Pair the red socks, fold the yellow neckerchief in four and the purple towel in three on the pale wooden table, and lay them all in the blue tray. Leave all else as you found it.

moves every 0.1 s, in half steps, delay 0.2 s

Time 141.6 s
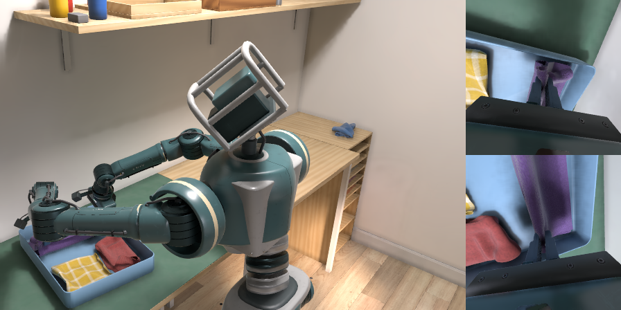C525 R399727578482596520433473569009e477650589 L365727548482596521433472569009e405654471

R511518490 L508518489498500501500
hold
L501500497
hold
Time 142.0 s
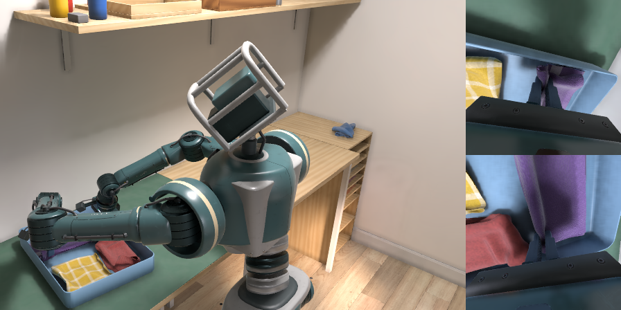C525 R403733574482597519432474569009e478652589 L369733544483596520433474569009e405656467

hold
R500500500500500500527 L499500498500500500527
hold
hold
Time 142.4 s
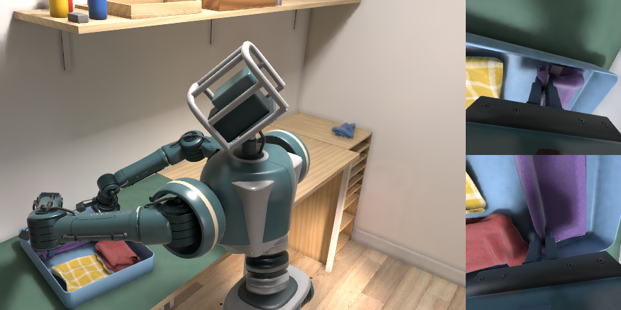C525 R403733574482597519432474569009e478652589 L369733544482596520433474569011e405656467

hold
hold
L501500502
R500498500 L501498502
